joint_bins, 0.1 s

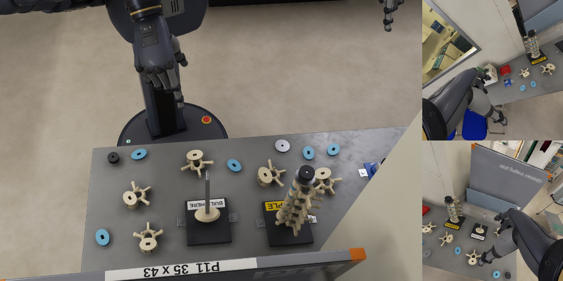R joints 128 34 -94 113 85 -82 107, 500 -52 361, 12 32 -94, 94 -34 0, 71, tips 15 -12 123, 15 104 124, 6 44 78, -9 40 70, -22 39 63. L joints 115 77 -70 104 89 -98 27, 455 406 389, 0 0 -100, -100 0 0, 71, tips 15 12 123, 15 -104 124, 6 -44 75, -10 -40 67, -21 -39 60. Torso joints 675. Base. Camera 1014 -174 926, -53 19 -82, 33 94 1

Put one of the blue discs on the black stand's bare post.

129 129 129 127 130 127 126 162 128 134 128 128 121 128 128 128 128 128 128 128 128 128 128 128 126 129 126 131 128 126 160 128 121 128 128 135 128 128 128 128 128 128 128 128 128 128 128 128 128 128
